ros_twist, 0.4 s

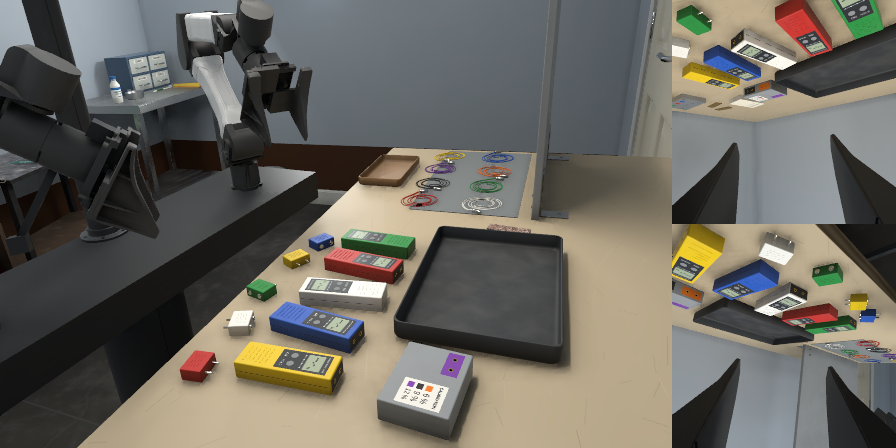R 254 -135 178, 58 56 -59, -72 69 -4, 64. L 270 174 214, 70 -42 -57, 49 87 -3, 68. Camera 783 -554 429, -46 79 -40, 88 47 -8

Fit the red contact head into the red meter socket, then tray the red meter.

right_twist: {linear: {x: 0.099, y: -0.096, z: -0.141}, angular: {x: -0.31, y: 0.62, z: -0.74}}
right_gripper: {position: 0.064}
left_twist: {linear: {x: 0.135, y: -0.081, z: -0.167}, angular: {x: 0.10, y: 0.32, z: 0.67}}
left_gripper: {position: 0.068}
